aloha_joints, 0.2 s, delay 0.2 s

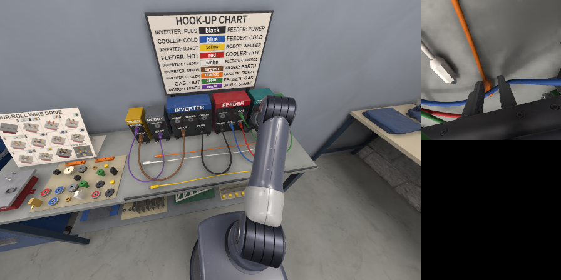R joints 21 61 65 -31 45 85, 595 -294 27, 7 -42 -90, 100 9 3, 25. Torso joints 575. Base. Head -8 48. Camera 19 144 719, 66 -9 -74, -14 -99 0
[0.370, 1.066, 1.138, -0.548, 0.785, 1.485, 0.23, 0.575, 0.000, 0.000, 0.000, -0.140, 0.837]

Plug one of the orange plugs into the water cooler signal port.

[0.378, 1.089, 1.123, -0.548, 0.810, 1.480, 0.00, 0.574, 0.000, 0.000, -0.001, -0.140, 0.837]
